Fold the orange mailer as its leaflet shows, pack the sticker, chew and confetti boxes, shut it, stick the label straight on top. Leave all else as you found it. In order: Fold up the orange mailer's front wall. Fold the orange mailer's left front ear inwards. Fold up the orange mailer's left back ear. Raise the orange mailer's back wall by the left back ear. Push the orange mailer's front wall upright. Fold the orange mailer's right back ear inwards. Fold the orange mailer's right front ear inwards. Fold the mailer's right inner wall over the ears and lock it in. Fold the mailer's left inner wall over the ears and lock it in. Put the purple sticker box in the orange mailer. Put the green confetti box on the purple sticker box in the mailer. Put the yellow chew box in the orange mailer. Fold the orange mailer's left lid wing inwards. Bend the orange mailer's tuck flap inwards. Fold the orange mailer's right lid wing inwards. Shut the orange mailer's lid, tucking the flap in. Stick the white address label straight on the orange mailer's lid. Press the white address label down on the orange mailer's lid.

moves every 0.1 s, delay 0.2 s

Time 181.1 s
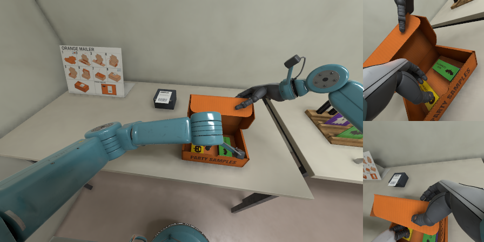C547 R554571339419557485512540591045t517516625i521576625m504576625e623558262 L527597314500600501463501407034t515478624i521429625m504429625e447571300 E505547

R499505489508501500500 L447500507508498498500t501496500i500503500m500501500e443500489
R498507480514501499500 L448502512512497497500t500498500i500502500m500502500e443500483
R497507476518501499500 L452503514514496497500t500496500i500503500e445500477
R497508476518500499500t496503500 L455504516515496497500t501491498i500506499m500504499e448499473
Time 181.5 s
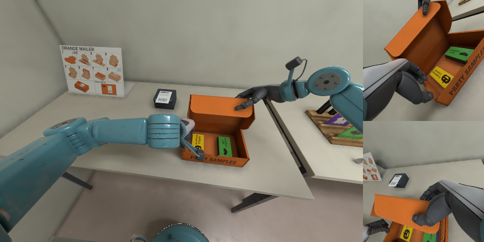C547 R554571337419558489512536593043t516518624i521576625m504576625e625558259 L504596316503600508465509407033t515477624i521430625m504429625e423568298 E505547

R497510478517500498500 L459504519515496496500t500499500i500501500m500501500
R497511480517500498500 L463504522515496496500t500495499i500504499m500502499
R497512481517500498500t497502500m499498500 L469504526516496496500t499503501i500498500m500500501
R497514481517500498500t497501500 L475504529516496496500
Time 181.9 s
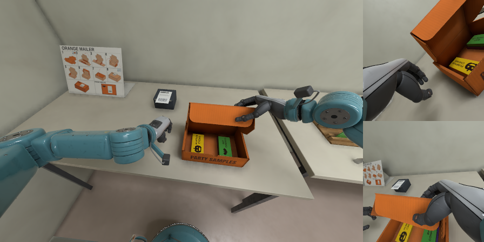C547 R553574328420560505514510599043t515519624i521576625m504578625e631558245 L485597324507595530471531409022t516470623i521435625m504432625e401568287 E505547

R498515482517499497500m499497499 L482505534515496497500e489502487
R498516483517499497500t497501499 L488505538515496497500e497504494
R497517485517499498500 L494505541515496496500e505509500
R497518485518499498500t498501499m500497500 L498505544514496496500e512513504
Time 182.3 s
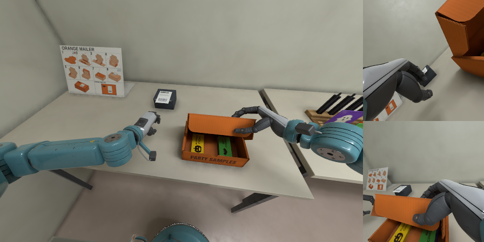C547 R552578322422560518514488598043t515519625i521576625m504578626e635557233 L474598335510587549478550416025t515472624i521433625m504432626e391568278 E505547

R497519486518500498500 L501505548515496496500e518515508
R498520487517500498500m501497500 L502504550516496496500e522516510
R499514491512500498500 L503504548515496496500e525515510
R500507496t499502500 L502504542513497496500e525513510
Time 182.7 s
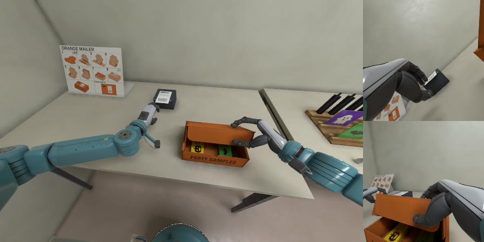C547 R550586315424555534512460591044t514517624i521576625m503577625e632567222 L472600356510571569486570430026t515473624i521433625m504432626e395573279 E505547

Rm500496499 L501502525
Rm500496499 L501501508502499499500
Rt499503500
hold
